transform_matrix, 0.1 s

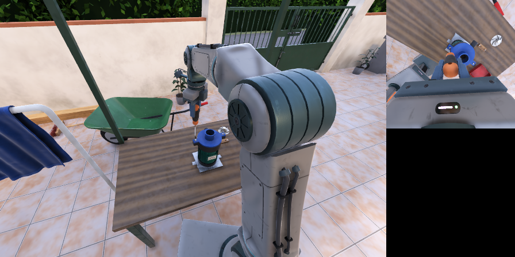R 505 210 393, 4 2 -100, 90 -44 3, 31. Base. Head 7 42. Camera 6 160 750, 73 9 -67, 12 -99 0
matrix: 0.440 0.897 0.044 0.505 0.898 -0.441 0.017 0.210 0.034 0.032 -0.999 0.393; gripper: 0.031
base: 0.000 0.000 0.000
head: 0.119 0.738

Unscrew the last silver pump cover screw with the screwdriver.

matrix: 0.438 0.898 0.044 0.505 0.899 -0.439 0.017 0.210 0.034 0.032 -0.999 0.390; gripper: 0.022
head: 0.116 0.738
